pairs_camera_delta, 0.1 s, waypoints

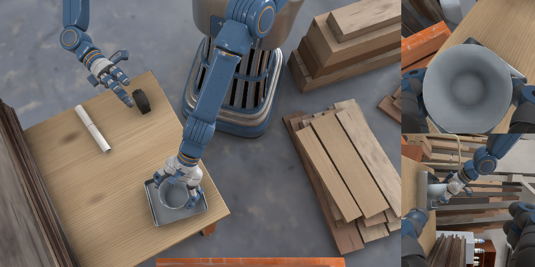R -213 -113 1111, 67 70 -23, -1 -30 -95, 100, tips 0 -62 116, 16 60 117, -15 60 117. L -71 163 1135, -31 79 52, -89 -44 15, 78, tips 0 51 116, 15 -50 117, -15 -49 117. Camera 2056, -1 -31 -95

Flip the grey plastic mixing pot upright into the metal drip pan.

R: position x=+0 y=+0 z=+0 rotation rx=-0.1 ry=-0.5 rz=-0.1 grip=+1 thumb thumb_x=+0 thumb_y=+0 thumb_z=+0 index index_x=+0 index_y=+0 index_z=+0 middle middle_x=+0 middle_y=+0 middle_z=+0 | L: position x=+0 y=+3 z=+8 rotation rx=-0.1 ry=-0.4 rz=+0.1 grip=-15 thumb thumb_x=+0 thumb_y=-7 thumb_z=+0 index index_x=+0 index_y=+8 index_z=+0 middle middle_x=+0 middle_y=+5 middle_z=+0
